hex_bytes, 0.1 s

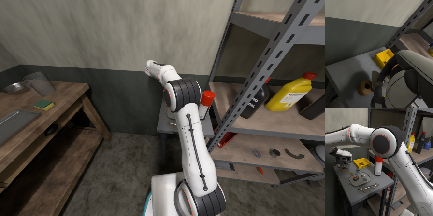R 72 554 735, 6 100 3, 95 -7 30, 3, tips 24 49 154, 26 83 157, 9 64 89, -14 61 80, -31 59 72. Base. Camera 616, 0 70 71, 100 0 0

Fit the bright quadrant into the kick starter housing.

7097D87DF800800800FFE800800800800800800800800800800800800800800800800800800
